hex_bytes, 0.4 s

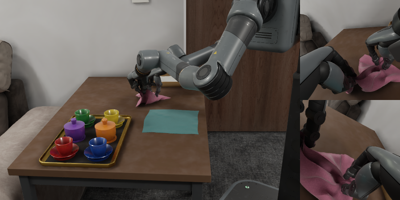R -12 567 1459, -6 100 -5, -83 -2 55, 17, tips 17 25 123, 24 50 125, 6 66 124, -13 40 67. L -52 511 1355, 16 95 25, 69 7 -72, 0, tips 14 -39 123, 24 -52 125, 6 -56 122, -14 -43 56. Base. Camera 584, -2 38 92, 100 4 0

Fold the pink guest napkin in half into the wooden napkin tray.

7FE7FF80C800800800FFF8118CF7BA7EF7827D48007917D57FF8017D3800800800800800800FFF800800800800800800800800800800800800800800800
